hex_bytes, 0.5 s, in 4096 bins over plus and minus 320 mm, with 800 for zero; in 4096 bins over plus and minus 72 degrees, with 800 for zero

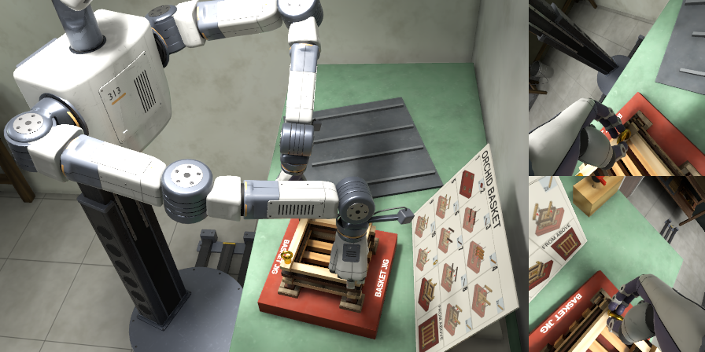R 75 1021 719, 1 88 47, -16 47 -87, 9, tips 15 36 124, 23 59 125, 6 60 124, -10 40 65, -21 39 59. L -29 1021 913, 39 88 -27, 80 -47 -39, 12, tips 16 -34 124, 23 -62 125, 6 -60 124, -10 -40 65, -21 -39 58. Base. Camera 1198, -9 70 71, 99 12 0

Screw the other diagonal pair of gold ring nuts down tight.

7DF8137FC86EAE7D78FFF8038317F27F87E27FF8047DD7FA8058037DC7F980A7E28237E97F1867525D73FFF8017EE7F87F981A7F980080E7FC8018017E78047F97F5800800800
